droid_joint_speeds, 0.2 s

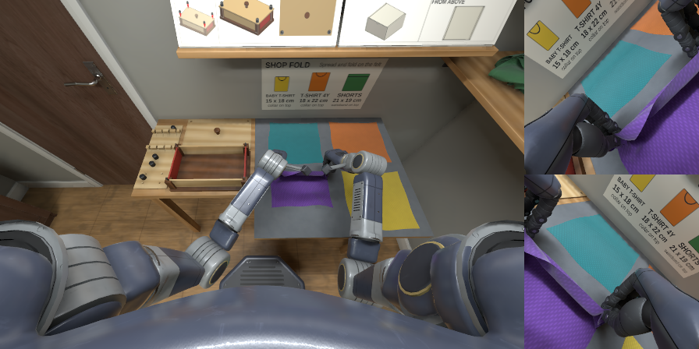R joints 37 10 -25 93 19 -67 -25, 495 -260 72, 0 0 -100, 98 19 0, 0, tips 15 40 124, 22 51 126, 4 46 125, -13 46 122, -28 49 109. L joints -46 22 12 75 -19 -63 24, 498 -68 65, 0 0 -100, -97 23 0, 0, tips 14 -41 125, 22 -52 126, 5 -51 126, -13 -47 122, -28 -49 109. Torso joints 660. Base. Head 0 60. Camera 100 -1 724, 50 0 -87, 0 -100 0

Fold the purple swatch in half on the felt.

[0.05, -0.15, 0.03, 0.08, -0.01, 0.02, -0.11, 1.00, 0.000, 0.000, 0.000, 0.000, 0.000, 0.000, 0.000, 0.000, 0.000, 0.000, 0.000, 0.000, 0.000, 0.000, 0.000, -0.06, -0.11, -0.02, 0.10, -0.02, -0.01, 0.08, 1.00, 0.000, 0.000, 0.000, 0.000, 0.000, 0.000, 0.000, 0.000, 0.000, 0.000, 0.000, 0.000, 0.000, 0.000, 0.000, 0.000, 0.000, 0.000, 0.00, 0.00, 0.00]
